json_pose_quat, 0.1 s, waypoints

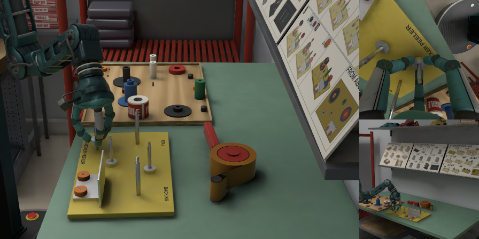R 410 -151 52, -1 1 -100, -67 74 1, 23, tips 0 -19 152, 16 9 152, -18 10 152. Base. Camera 1012 -1202 688, -31 84 -44, 94 35 1
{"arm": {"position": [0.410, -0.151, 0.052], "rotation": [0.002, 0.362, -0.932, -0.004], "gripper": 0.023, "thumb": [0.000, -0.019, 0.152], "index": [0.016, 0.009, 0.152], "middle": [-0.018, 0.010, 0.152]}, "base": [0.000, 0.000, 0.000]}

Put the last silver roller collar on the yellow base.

{"arm": {"position": [0.410, -0.151, 0.034], "rotation": [0.001, 0.366, -0.931, -0.002], "gripper": 0.008, "thumb": [0.000, -0.013, 0.150], "index": [0.009, 0.005, 0.149], "middle": [-0.011, 0.006, 0.149]}, "base": [0.000, 0.000, 0.001]}
